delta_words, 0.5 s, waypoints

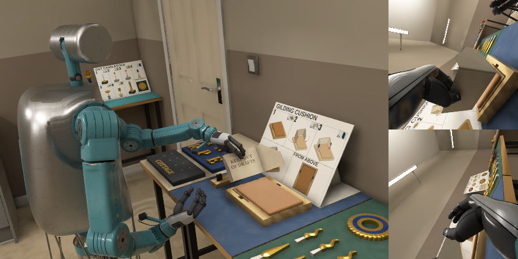R -65 608 1137, 49 -65 59, 70 -10 -70, 24, tips 15 27 124, 22 66 126, 4 66 125. L 113 589 1358, 68 68 -26, -31 59 75, 0, tips 16 -40 124, 22 -51 125, 5 -52 125. Base. Camera 1519, -4 32 95, 99 11 0

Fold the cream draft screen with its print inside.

R open 1t500499500i500499500m500500500 L right 1 down 18 away 1 tipnear 3 ccw 1 tipright 3t502489496i498508497m500504498
